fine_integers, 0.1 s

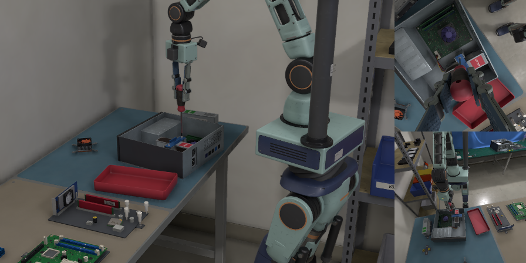R 485 30 257, 0 1 -100, -99 14 0, 29. Base. Camera -775 1574 945, 56 -73 -38, -79 -61 0
48473,2955,25715,-20583,23692,68,2866,0,0,0

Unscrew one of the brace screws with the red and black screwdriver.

48552,2904,25413,-25673,18077,3,1939,-7,3,0
